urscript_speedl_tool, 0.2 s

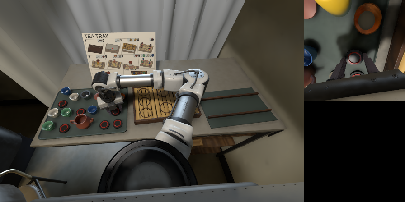R -202 579 346, 0 100 1, 93 0 37, 49. Base. Camera 605, 0 82 58, 100 0 0

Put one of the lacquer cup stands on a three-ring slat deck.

speedl(in_tool([0.000, 0.000, 0.000, 0.00, 0.00, 0.00]), a=5)
rq_move(181)
set_base([0.000, 0.000, 0.00])
